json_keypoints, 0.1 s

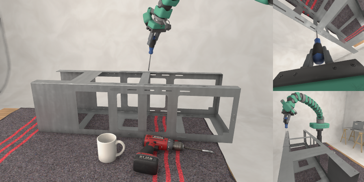R 578 -628 1168, 32 -30 -90, 66 75 -1, 28. Camera 520 536 1257, 12 -95 -30, -99 -12 0
{"arm": {"points": [540.1, -592.4, 1275.8, 562.0, -646.4, 1168.2, 594.2, -610.1, 1167.5]}}

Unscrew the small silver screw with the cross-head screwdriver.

{"arm": {"points": [537.1, -599.4, 1274.2, 571.7, -644.5, 1166.8, 588.1, -609.4, 1164.3]}}
